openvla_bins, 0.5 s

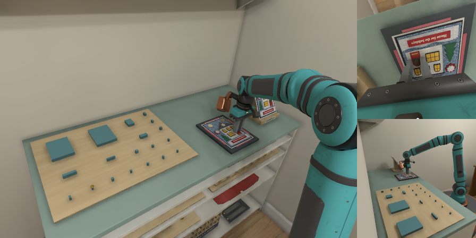R 280 48 1067, -8 83 55, -81 27 -52, 20. Camera 1417, 8 -83 -55

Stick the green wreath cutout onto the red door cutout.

128 121 125 128 128 128 46
